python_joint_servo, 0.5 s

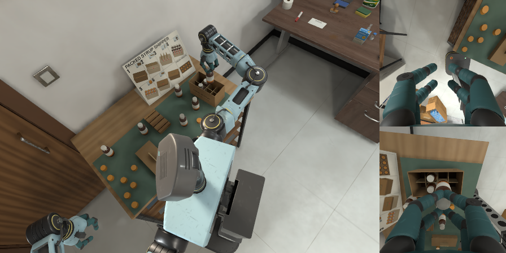R joints 84 115 -74 89 -87 101 -7, 237 -647 261, 0 2 -100, -95 31 1, 0, tips 19 -4 131, 19 7 131, -19 6 131, -19 -5 131. L joints -13 126 28 118 -53 83 -51, 386 274 329, 0 0 -100, 0 -100 0, 20, tips 19 18 131, 19 -18 131, -19 -18 131, -19 18 131. Torso joints 779. Base. Camera -62 119 1148, 27 -39 -88, -92 -36 -12
right.servo_j([1.458, 2.015, -1.285, 1.560, -1.510, 1.761, -0.122])
right.gripper.move(0.000)
right.move_thumb(0.019, -0.004, 0.131)
right.move_index(0.019, 0.007, 0.131)
right.move_middle(-0.019, 0.006, 0.131)
right.move_ring(-0.019, -0.005, 0.131)
left.servo_j([-0.232, 2.207, 0.492, 2.057, -0.934, 1.448, -0.890])
left.gripper.move(0.020)
left.move_thumb(0.019, 0.018, 0.131)
left.move_index(0.019, -0.018, 0.131)
left.move_middle(-0.019, -0.018, 0.131)
left.move_ring(-0.019, 0.018, 0.131)
torso.move(0.779)
base.move(0.000, 0.000, 0.000)

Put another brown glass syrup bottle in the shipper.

right.servo_j([1.441, 2.017, -1.328, 1.511, -1.522, 1.700, -0.176])
right.move_thumb(0.018, 0.007, 0.126)
right.move_index(0.019, -0.008, 0.123)
right.move_middle(-0.019, -0.011, 0.122)
right.move_ring(-0.019, 0.010, 0.123)
left.move_index(0.019, -0.019, 0.131)
left.move_middle(-0.019, -0.019, 0.131)
left.move_ring(-0.019, 0.019, 0.131)
